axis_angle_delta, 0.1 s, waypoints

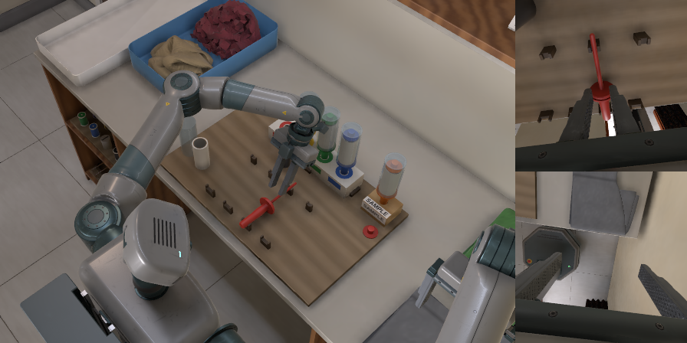R 379 -469 478, 0 0 -100, 0 -100 0, 128. L 554 149 102, -41 0 -91, 1 -100 0, 28. Base. Camera -145 -535 1461, 41 45 -80, 74 -67 0

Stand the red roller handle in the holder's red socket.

right position: 0.0 0.1 0.0; rotation: -0.95 -0.16 -0.26 0.1
left position: 0.1 0.1 -3.3
base: 0.0 0.0 0.0
